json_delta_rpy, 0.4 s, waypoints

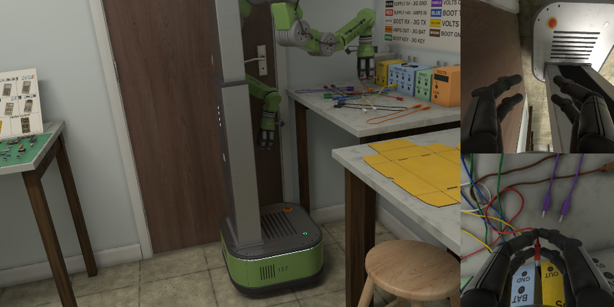R 521 29 914, -1 -1 -100, 23 97 -1, 0, tips 18 -1 147, 18 8 147, -18 11 146, -18 -11 145. L 56 192 600, -25 0 -97, 0 -100 0, 50, tips 18 33 146, 18 -33 146, -18 -33 146, -18 33 146. Base. Camera -407 -1714 1305, 14 93 -35, 98 -19 -10

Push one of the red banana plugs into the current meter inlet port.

{"right": {"position": {"x": 28.6, "y": 53.6, "z": -16.0}, "rotation": {"roll": 0.6, "pitch": -0.3, "yaw": 13.2}, "thumb": {"thumb_x": 0.2, "thumb_y": 29.4, "thumb_z": -20.7}, "index": {"index_x": 0.0, "index_y": -41.9, "index_z": -31.0}, "middle": {"middle_x": 0.0, "middle_y": -38.9, "middle_z": -26.5}, "ring": {"ring_x": 0.0, "ring_y": 38.3, "ring_z": -25.3}}, "left": {"position": {"x": -0.5, "y": -0.2, "z": -0.2}, "rotation": {"roll": -0.1, "pitch": -0.3, "yaw": 0.0}, "thumb": {"thumb_x": 0.0, "thumb_y": -0.2, "thumb_z": 0.0}, "index": {"index_x": 0.0, "index_y": 0.3, "index_z": 0.5}, "middle": {"middle_x": 0.0, "middle_y": 0.3, "middle_z": 0.5}, "ring": {"ring_x": 0.0, "ring_y": -0.2, "ring_z": 0.5}}, "base": {"forward": -0.2, "left": 0.0, "turn_left": 0.0}}
